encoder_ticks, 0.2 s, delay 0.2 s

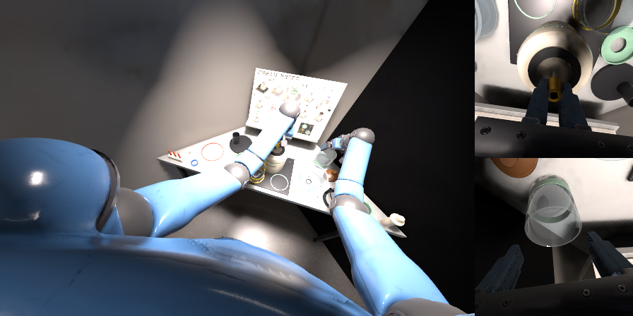R joints 10 40 61 8 -77 -20, 745 -299 944, 42 7 -91, -17 99 0, 94. L joints -23 43 71 -3 -107 22, 643 -11 1007, 13 0 -99, 0 100 0, 20. Torso joints 712. Base. Camera 98 22 1625, 53 18 -83, 32 -95 0
2160,2503,2743,2142,1166,1823,94,1786,2535,2856,2013,834,2295,20,712,0,0,2048

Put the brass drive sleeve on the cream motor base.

2160,2503,2744,2142,1166,1823,94,1786,2529,2846,2013,851,2296,0,712,0,0,2048
